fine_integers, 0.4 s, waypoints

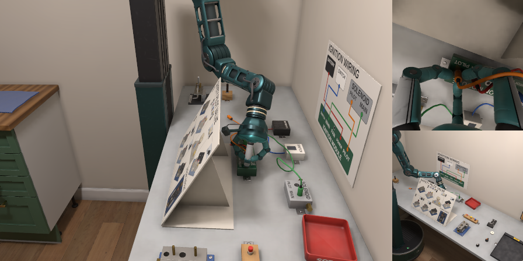R 244 -383 891, -10 -4 -99, 17 98 -6, 20, tips 0 -19 137, 16 9 136, -15 9 136. Base. Camera 161 -1221 1490, -8 86 -50, 100 8 -3
24434,-38266,89129,-2628,-30290,803,1980,0,-1917,13656,1568,905,13584,-1500,866,13572,0,0,0

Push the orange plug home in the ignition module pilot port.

24444,-38283,92633,-2625,-30288,793,2801,0,-2117,13656,2036,1171,13697,-1900,1066,13672,-1,0,-2
